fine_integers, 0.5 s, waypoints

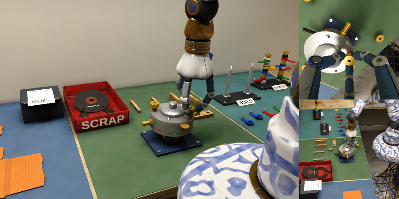R 392 -70 119, 0 0 -100, -100 9 0, 20, tips 0 -18 146, 16 8 146, -16 10 146. Base. Camera -65 379 429, 75 -52 -42, -56 -83 3
39190,-6968,11941,21227,-23155,-32,1999,0,-1798,14597,1559,845,14618,-1554,960,14637,0,0,0

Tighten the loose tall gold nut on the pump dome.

39195,-6965,12020,6116,-30833,-32,366,0,-439,13897,-280,-156,13588,184,-172,13605,-12,-13,0
